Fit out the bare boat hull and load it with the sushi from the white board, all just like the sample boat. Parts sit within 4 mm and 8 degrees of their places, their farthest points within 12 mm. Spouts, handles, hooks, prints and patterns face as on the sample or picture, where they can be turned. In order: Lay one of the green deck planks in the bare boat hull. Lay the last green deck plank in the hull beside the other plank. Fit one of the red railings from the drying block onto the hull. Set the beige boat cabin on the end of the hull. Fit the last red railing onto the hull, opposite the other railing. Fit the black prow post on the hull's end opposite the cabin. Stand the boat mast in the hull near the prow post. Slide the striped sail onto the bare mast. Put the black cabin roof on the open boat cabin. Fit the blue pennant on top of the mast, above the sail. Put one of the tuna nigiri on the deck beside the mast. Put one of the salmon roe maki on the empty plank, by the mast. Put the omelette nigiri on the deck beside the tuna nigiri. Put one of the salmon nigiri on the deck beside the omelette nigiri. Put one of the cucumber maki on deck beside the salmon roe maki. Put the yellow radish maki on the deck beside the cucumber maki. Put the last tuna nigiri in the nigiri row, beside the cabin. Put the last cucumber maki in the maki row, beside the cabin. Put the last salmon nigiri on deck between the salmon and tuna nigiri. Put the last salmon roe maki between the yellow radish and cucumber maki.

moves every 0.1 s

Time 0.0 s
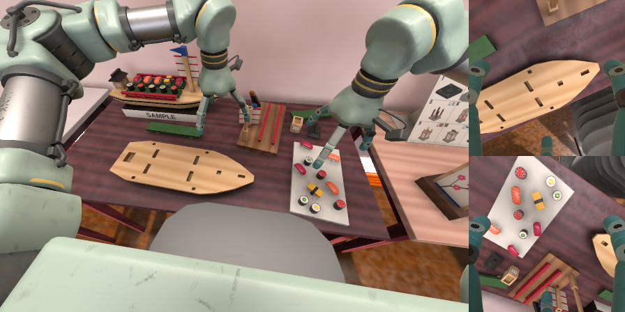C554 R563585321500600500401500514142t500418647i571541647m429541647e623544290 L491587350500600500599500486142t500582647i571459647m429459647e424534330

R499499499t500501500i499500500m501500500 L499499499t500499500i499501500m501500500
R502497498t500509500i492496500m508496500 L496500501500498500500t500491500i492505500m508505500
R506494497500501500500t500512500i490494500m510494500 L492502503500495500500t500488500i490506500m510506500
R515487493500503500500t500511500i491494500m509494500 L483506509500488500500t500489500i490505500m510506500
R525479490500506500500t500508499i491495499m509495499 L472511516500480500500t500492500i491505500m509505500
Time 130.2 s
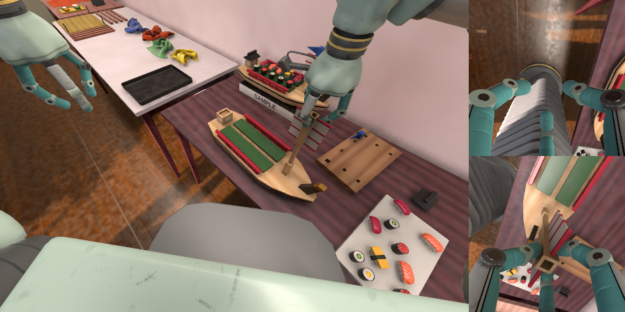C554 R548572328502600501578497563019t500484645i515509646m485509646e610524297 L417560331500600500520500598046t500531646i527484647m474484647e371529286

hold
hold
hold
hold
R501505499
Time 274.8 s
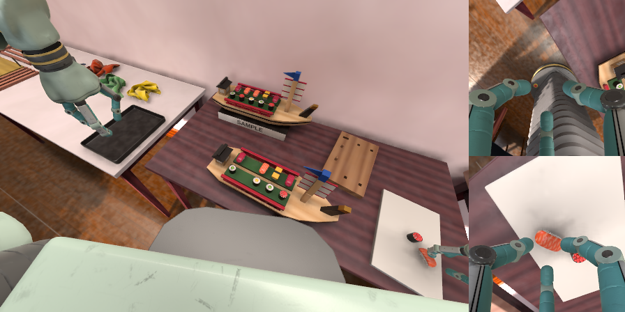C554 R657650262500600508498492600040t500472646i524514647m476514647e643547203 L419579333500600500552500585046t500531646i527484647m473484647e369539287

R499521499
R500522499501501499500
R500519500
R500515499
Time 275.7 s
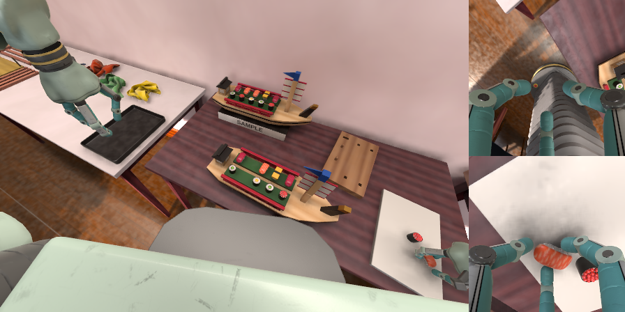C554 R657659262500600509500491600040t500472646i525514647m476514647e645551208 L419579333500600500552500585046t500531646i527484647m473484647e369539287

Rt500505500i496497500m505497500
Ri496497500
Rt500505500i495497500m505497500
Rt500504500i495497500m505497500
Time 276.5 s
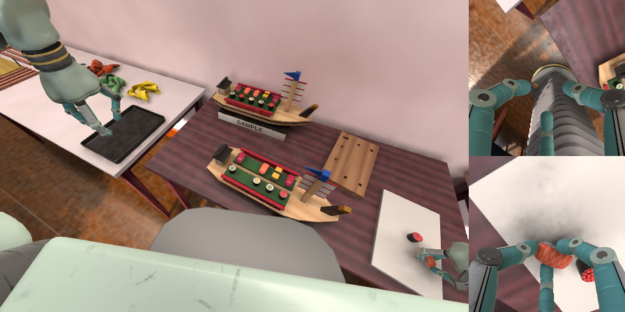C554 R657659262500600509500491600027t500479646i519511646m482510647e645551208 L419579333500600500552500585046t500531646i527484647m473484647e369539287

R498493500500499500500
R495485502500495500500
R487474507500485500500
R477466513500473500500i495499499
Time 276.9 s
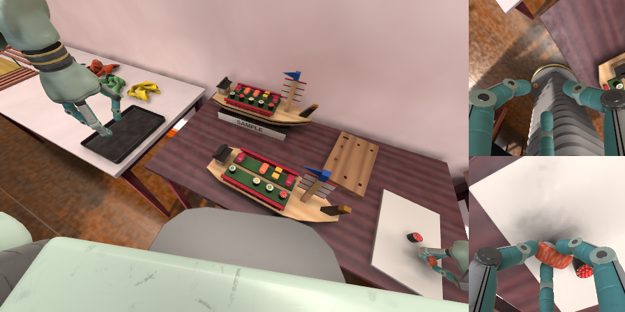C554 R655656263500600509495491599025t500480646i519510646m482510646e644549207 L419579333500600500552500585046t500531646i527484647m473484647e368539287

R466463520500460500500
R458463524500451500500e500499501
R453464528500445500500
R451465529500442500500m504499498
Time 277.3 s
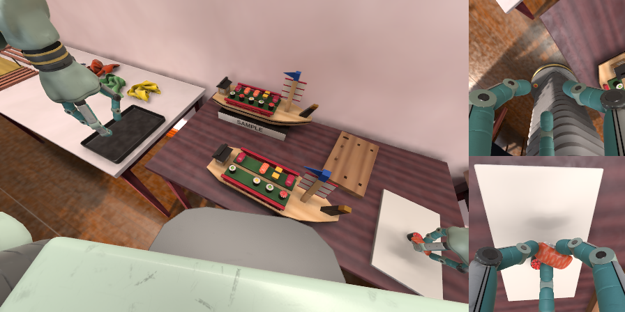C554 R643644270496600508448491585025t500480646i519511647m482510646e644548206 L419579333500600500552500585046t500531646i527484647m473484647e369539287

R451465529500441500500
R451466528500441500500
R450466529500441500500i496498498
R450466529500441500500
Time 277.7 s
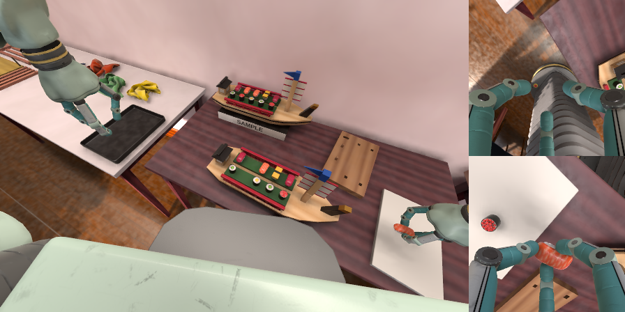C554 R627633280492600503406492534025t500480646i519511647m482510646e646550213 L419578333500600500552500585046t500531646i527484647m473484647e369538287

R450466529500441500500
R451466529500441500500
R451466529500441500500m504499499e502517558
R450466528500442500500
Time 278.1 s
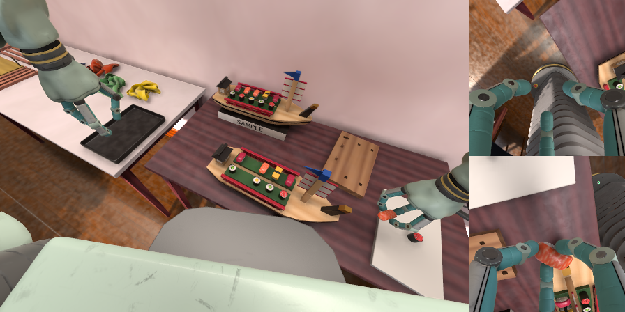C554 R611622290492600498405492469025t500480646i519510646m482510646e647556228 L419578333500600500552500585046t500531646i527484647m473484647e369539287

R450465528500442500500
R450466528500441500500
R450466528499441500500
R450466528500441500500
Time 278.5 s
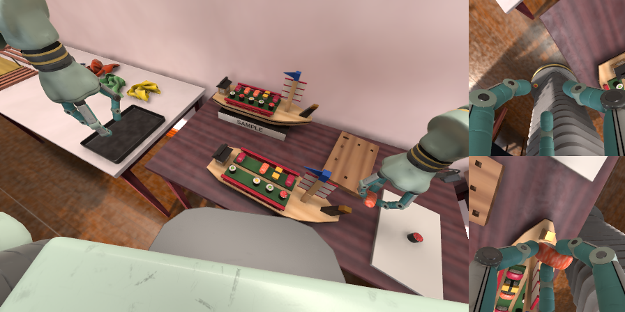C554 R595612299495600493445492417025t500480646i519510646m482510646e645558251 L419579333500600500552500585046t500531646i527484647m473484647e369539287

R450466528500441500500
R451466528500441500500
R451469528500441500500
R451472528500442500500
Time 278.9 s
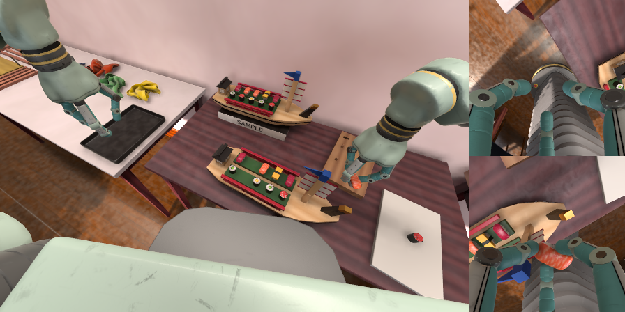C554 R579601309501600491508491401025t500480646i519510646m482510646e636552274 L419579332500600500552500585046t500531646i527484647m473484647e369539286

R451480528500442500500
R451488528500442500500
R451498528500441500500
R451507527500441500500
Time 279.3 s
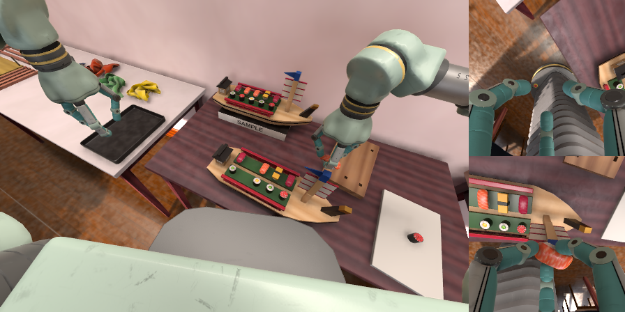C554 R563596318506600493568491427025t500480646i519510646m482510646e622544291 L419579332500600500552500585046t500531646i527484647m473484647e369539286

R451519527501441500500
R452530527501442500500
R452540527500442500500
R452547527500441500500
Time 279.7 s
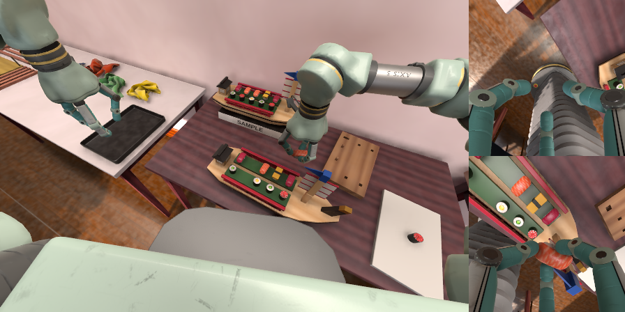C554 R547605328509600499598490484025t500480646i519510646m482510646e607544304 L419579332500600500552500585046t500531646i527484647m473484647e369539286

R453551528500441501500
R453552528501441501500
R455551527500444501500
R457549525501447501500
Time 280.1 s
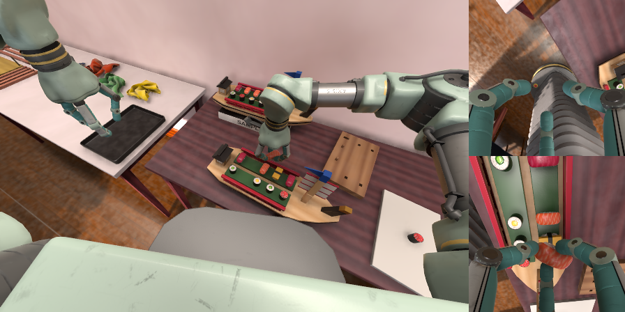C554 R531622338508600504587491548025t500480646i519510646m482510646e592550313 L419579332500600500552500585046t500531646i527484647m473484647e369539286

R464543521501455500500
R472538516501464500500t500501500
R482528510501476500500i495499499
R489520505500485501500e486519503
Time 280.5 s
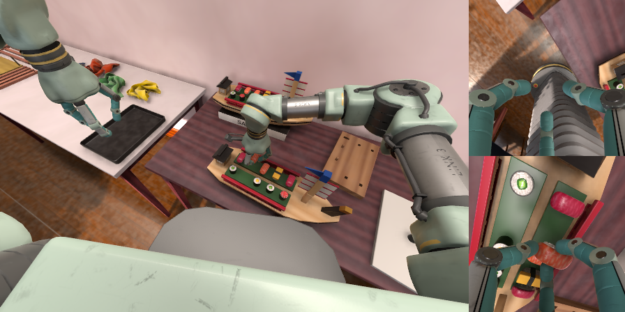C554 R521635344506600507557491581025t500480646i519510646m482510646e581557317 L419579332501600500552500585046t500531646i527484647m473484647e369539286

R495510502e494512501
R498505500500497501500e498507500
Ri496498498e499503500
hold
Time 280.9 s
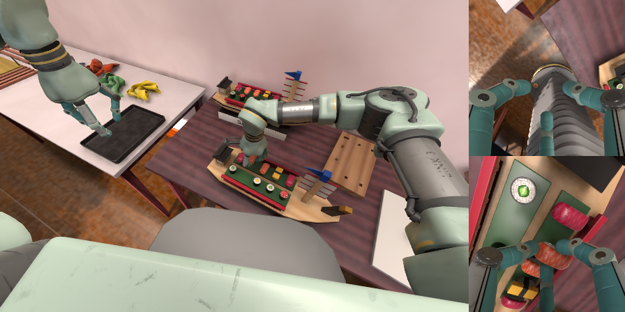C554 R519638345505600507552491585025t500480646i518511647m482510646e580559317 L419579332500600500552500585046t500531646i527484647m473484647e369539286

R501498499
hold
R502500499
R502504498500499500500i497499499m503499499
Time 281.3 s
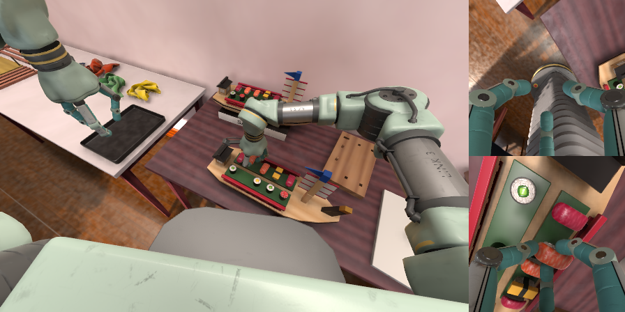C554 R519639345505600507552491585025t500480646i519510646m482510646e580560317 L419579332501600500552500585046t500531646i527484647m473484647e369539286

R502508498t500501500
R502512498
R502514498
R502514498m503500499
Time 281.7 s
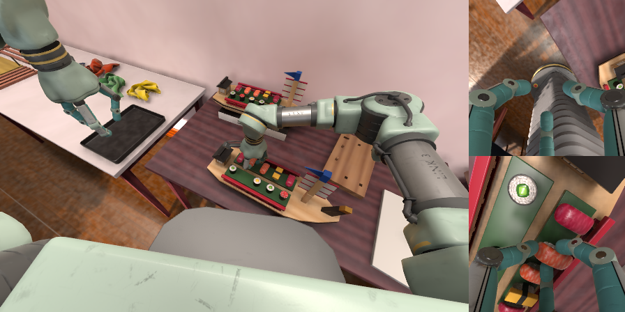C554 R519643345505600507551491586026t500480646i519510646m482510647e580562317 L419579332500600500552500585046t500531646i527484647m473484647e369539286

R502511499i498499499
R501508499
hold
hold
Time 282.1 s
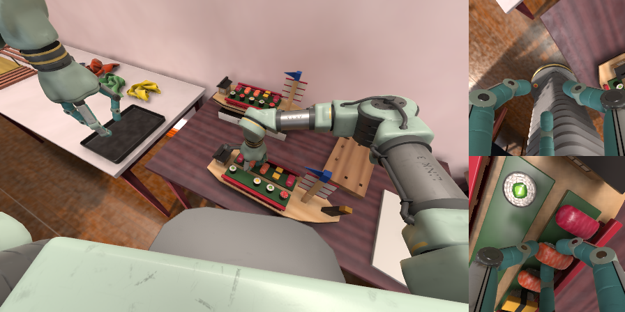C554 R520646345505600507551491586026t500480646i519510646m482511647e580564317 L419579332500600500552500585046t500531646i527484647m473484647e369539286

R501500498i497500499m502499499
hold
hold
Ri499499500m501499500
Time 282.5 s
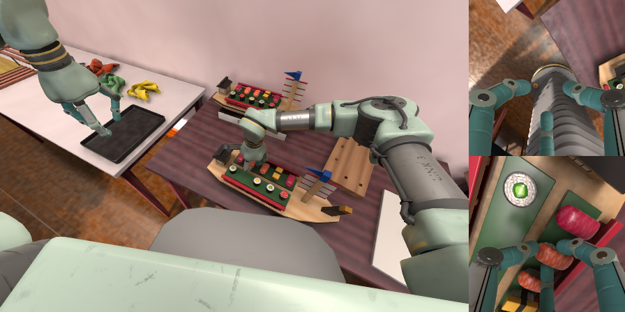C554 R520646345505600507551491586026t500480646i519511646m482511646e580564316 L419579332501600500552500585046t500531646i527484647m473484647e369539286

R501498499i500499500m501500500
Rt500498500i502500500m499501500
R501496499t500496500i502501500m498501500
R502491499i502501500m498501500
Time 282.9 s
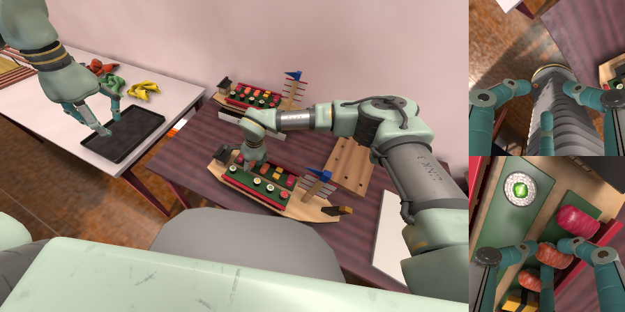C554 R520645345505600507551491586030t500478646i521512647m480512647e580564316 L419579332500600500552500585046t500531646i527484647m473484647e369539286

R504484498500502500500m498501500
R513475496500508500500t500499500
R525470494500516500500
R546472490499528499500t500499501
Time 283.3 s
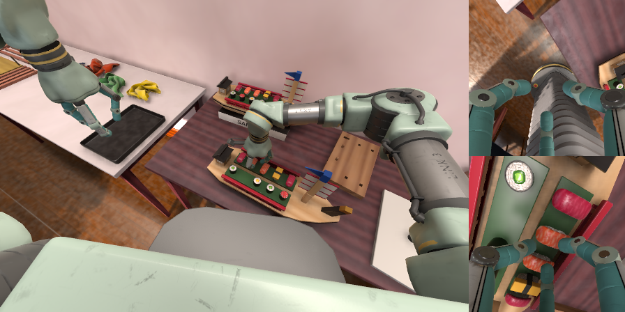C554 R525638344506600507560491580033t500476646i522512647m479512647e583560316 L419579332501600500552500585046t500531646i527484647m473484647e369539286

R563479486499539499500
R577487483498548499500t500499500e560500473
R583492481498552499500
R585495479497554499500
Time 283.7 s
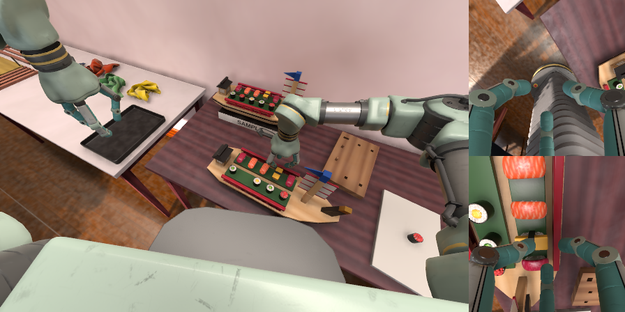C554 R548634339508600501592492539034t500475646i522512647m479512647e602558308 L419579332500600500552500585046t500531646i527484647m473484647e369539286

R584496477497555499500
R583497475497555499500
R583497472497555500500
R583499469497555500500
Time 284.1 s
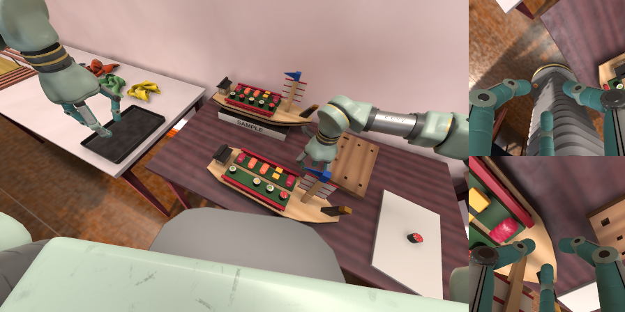C554 R576634331507599492597492478034t500475646i522512647m479512647e622560292 L419579332501600500552500585046t500531646i527484647m473484647e369539286

R582500467498555501500
R581502464498555501500
R580504461498555501500
R578506458498555502500
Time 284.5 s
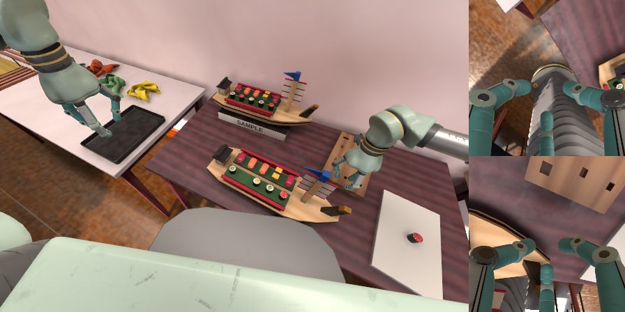C554 R598634321500599488571492430034t500475646i522512647m479512647e637561270 L419579332501600500552500585046t500531646i527484647m473484647e368539286

R576508456498555502500
R574509453498554502500
R572511451499554502500
R571512448499553502500
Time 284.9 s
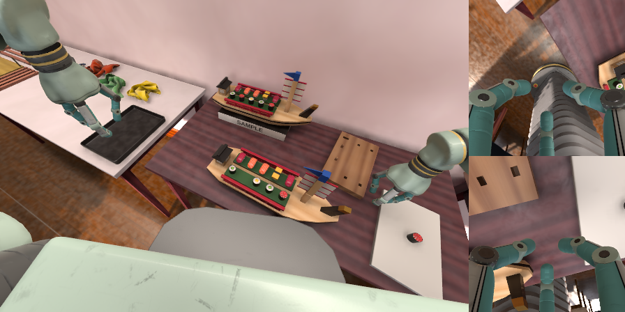C554 R625638304489599490510491401034t500475646i522512647m479512647e645561246 L419579332500600500552500585046t500531646i527484647m473484647e368539286

R569513447500553503500
R567513447501552503500
R563515449501550502500
R554517455501543501500
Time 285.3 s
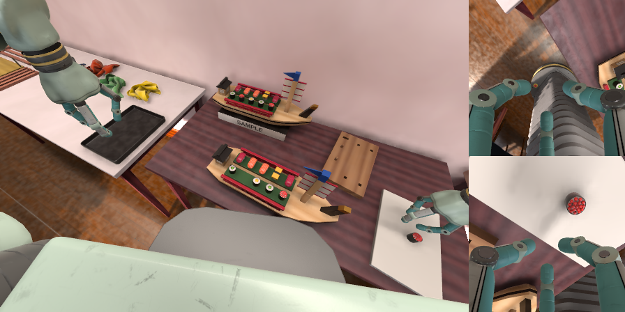C554 R647643288482598499453491412034t500475646i522512647m479512647e647557226 L419579333500600500552500585046t500531646i527484647m473484647e368539287

R542520464501534501500
R527519476501522501500
R516516486500513500500
R507510493
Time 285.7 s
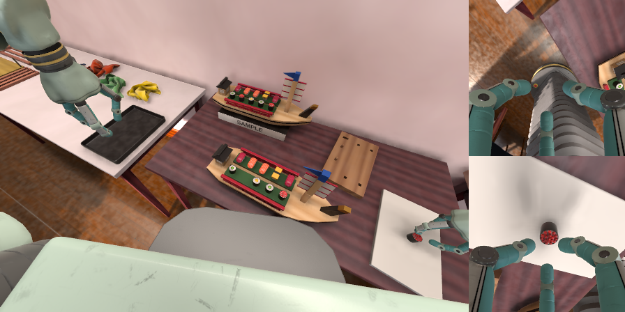C554 R656649280481598505433491426034t500475646i522512647m479512647e647555220 L419579333500600500552500585046t500531646i527484647m473484647e368539287

hold
hold
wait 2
R498502499t500498500i501501500m498501500
R498506499
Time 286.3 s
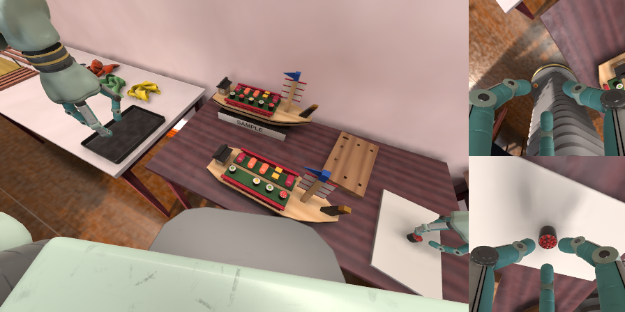C554 R657650280482598504432491428034t500475646i522512647m479512647e647556220 L419579333500600500552500585046t500531646i527484647m473484647e368539287

R497512498500499501500t500499500
R497515497
R497517497501498500500
R498516498501499500500
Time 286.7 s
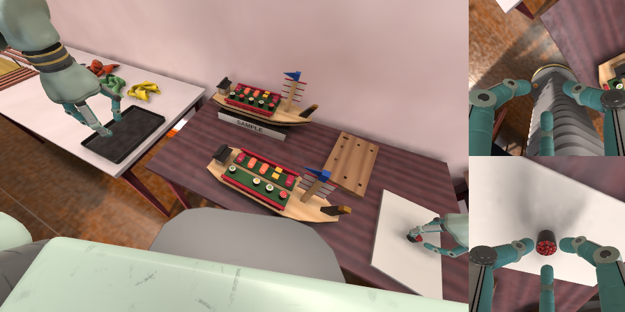C554 R656655279481598504433490427037t500474646i523513647m477513647e647557222 L419579333500600500552500585046t500531646i527484647m473484647e368539287

R499514499
R499512499
hold
R499503499
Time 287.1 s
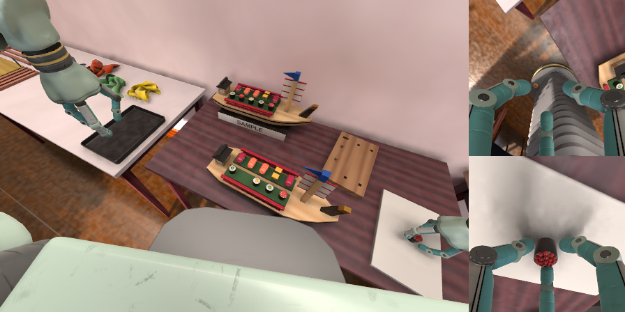C554 R656660279481598505433491426037t500474646i523513647m477513647e647559224 L419579333500600500552500585046t500531646i527484647m473484647e368539287

hold
hold
hold
Rt500504500i495497500m505497500
hold
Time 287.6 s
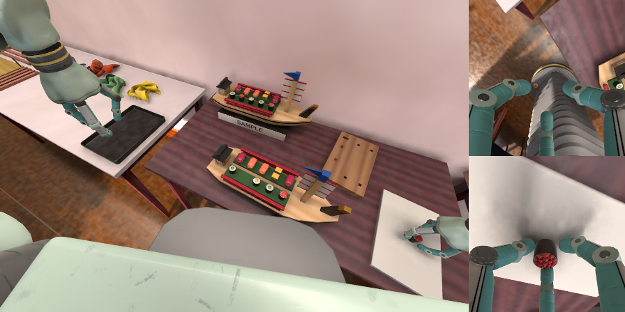C554 R656660279481598505433491426036t500474646i522513647m478513647e647559224 L419579333500600500552500585046t500531646i527484647m473484647e368539287

Rt500504501i495497500m505497500
Rt500504500i495497499m505497499
Rt500505500i495497500m505497500
Rt500503498i496498498m504498498
Rt500503498i495497497m505497497
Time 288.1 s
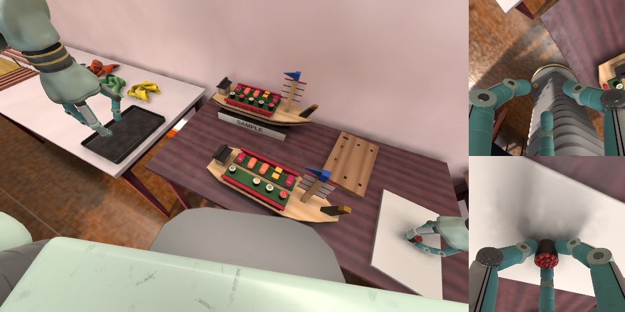C554 R656660279481598505433491426026t500479647i518510648m482511648e647559224 L419579333500600500552500585046t500531646i527484647m473484647e368539287

hold
R499496501
R497490502500499500500i496498499m504498499
R491482510500497500500
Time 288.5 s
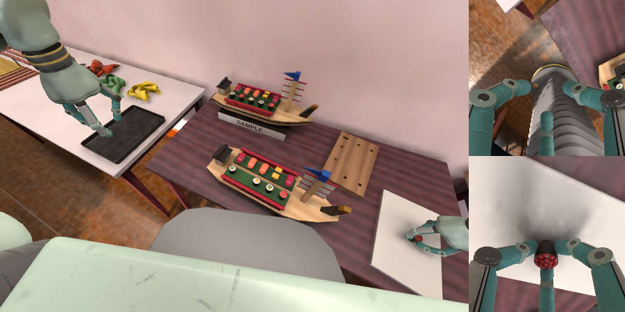C554 R656660279481598505433491426025t500478646i517509646m483510646e647559224 L419579333500600500552500585046t500531646i527484647m473484647e368539287

R482475520500495500500
R471472535500491500500
R460474548500488500500
R452477557500485500500
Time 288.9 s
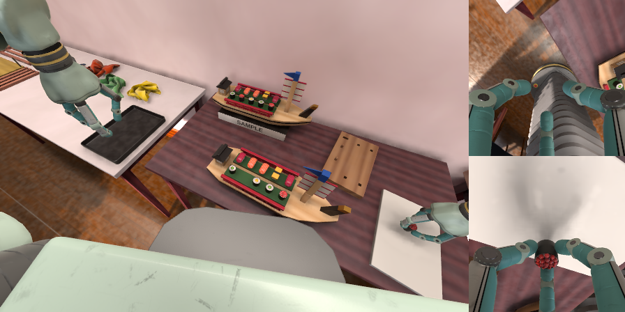C554 R648652289481598503440491421025t500478646i518510647m483510647e647559227 L419579333500600500552500585046t500531646i527484647m473484647e368539287

R446479561500484500500
R444480561500483500500e494512556
R441480559500482500500e491508561
R439481556500482500500
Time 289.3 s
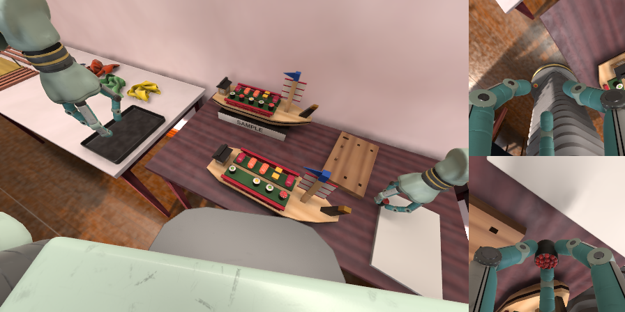C554 R630646309480598499455490411025t500478646i518510647m483510647e646563243 L419579333500600500552500585046t500531646i527484647m473484647e368539287

R436481553500482499500
R434482549501482499500
R430484545501481500500
R427486540501481500500i496498498m503497498
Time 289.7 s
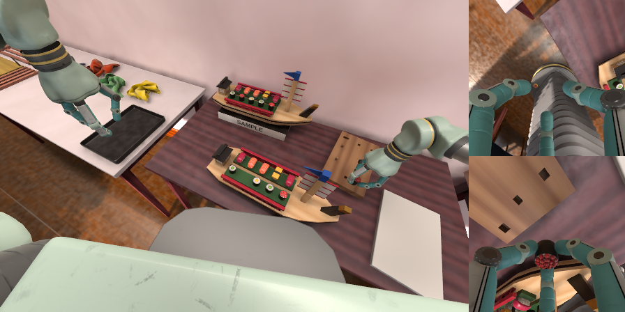C554 R609640326482598495475491404025t500478646i518510647m483510647e640564262 L419579332500600500552500585046t500531646i527484647m473484647e369539286

R424487535500481500500
R421489528500481500500
R419490522500481500500
R418492516500481500500
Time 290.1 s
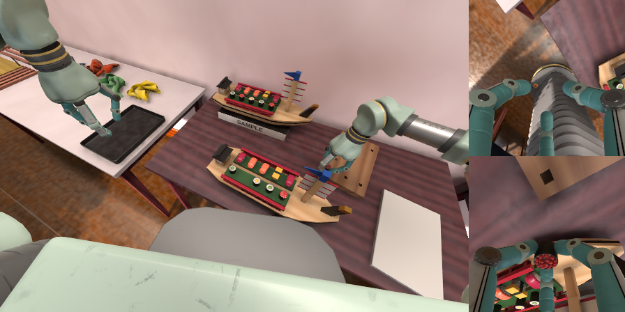C554 R584636336483598491497491400025t500478646i517509647m483510646e630565281 L419579332500600500552500585046t500531646i527484647m473484647e369539286

R416494509500481500500
R416496504500481501500
R416497499501481501500
R416498495501482501500
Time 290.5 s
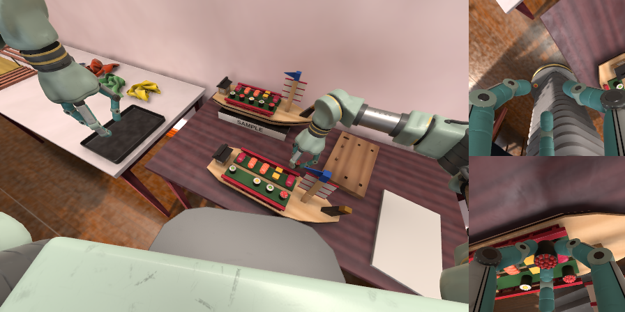C554 R557635339485598488518491402025t500478646i517509647m483510646e616566297 L419579332500600500552500585046t500531646i527484647m473484647e369539286

R416499491500482500500
R418500488500483500500
R422500487500484500500
R431502487500486500500
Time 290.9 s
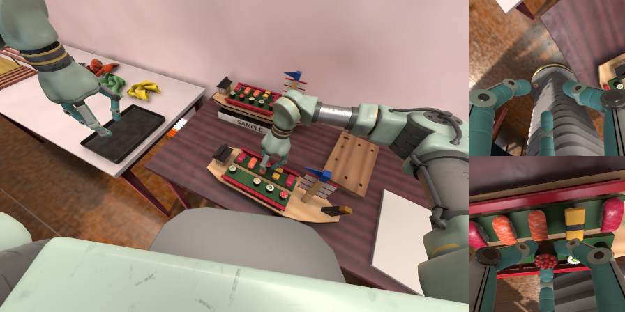C554 R530635336488598485537491408025t500478646i517509647m483510646e597567309 L419579332500600500552500585046t500531646i527484647m473484647e369539286

R443505488500488501500
R458507490500491501500
R472508492
R484506495501497500500
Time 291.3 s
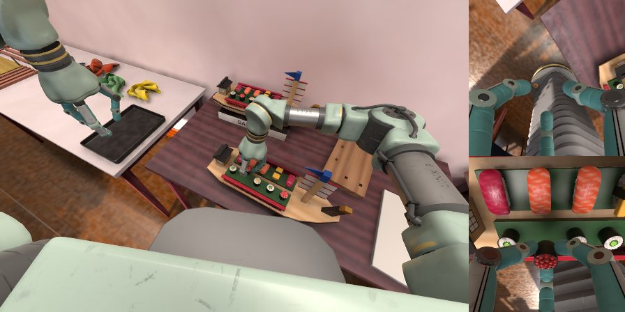C554 R514638333490598484548490413025t500478646i517509646m483509646e584569314 L419579332501600500552500585046t500531646i527484647m473484647e369539286

hold
hold
hold
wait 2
Ri497497498m503499499
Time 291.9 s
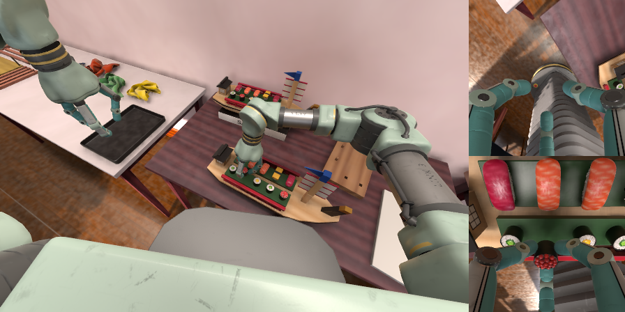C554 R511639332490598484549491413025t500478646i517509646m483509646e582570315 L419579332500600500552500585046t500531646i527484647m473484647e369539286

R502499498
hold
hold
hold
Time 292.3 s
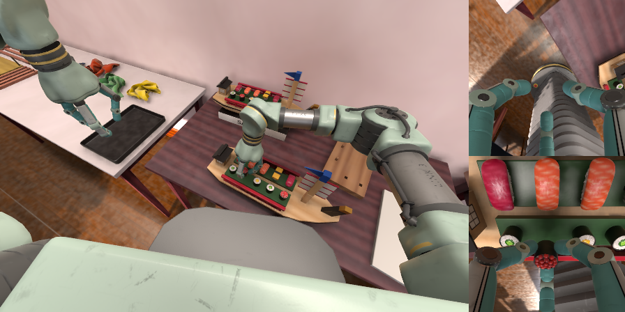C554 R512639332490598484549491413025t500478646i518509646m483510646e582570315 L419579332500600500552500585046t500531646i527484647m473484647e369539286

hold
R502503499m502498499
R502507499i497498499
R503512500t500502499i497499499m501498500
R503514500
